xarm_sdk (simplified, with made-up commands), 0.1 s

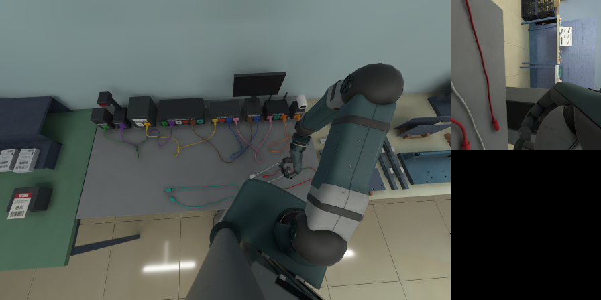R 288 77 109, -54 37 -76, -57 -82 0, 0, tips 17 40 106, 19 51 108, 6 43 71. Base. Head 31 69. Camera -12 202 903, 31 19 -93, 52 -85 0
arm.set_servo_cartesian([288.0, 77.3, 109.5, 179.8, 40.9, -35.0])
arm.set_gripper_position(0)
arm.move_thumb(17.4, 39.7, 106.3)
arm.move_index(19.2, 50.9, 107.8)
arm.move_middle(6.1, 43.3, 70.5)
base.move(0.0, 0.0, 0.0)
head.move(31.3, 68.7)

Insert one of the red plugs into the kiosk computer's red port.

arm.set_servo_cartesian([284.5, 77.5, 108.3, 179.6, 40.4, -35.2])
arm.set_gripper_position(1)
arm.move_thumb(17.4, 39.7, 105.3)
arm.move_index(19.2, 52.0, 106.8)
arm.move_middle(6.1, 43.2, 69.3)
base.move(0.1, 0.0, 0.0)
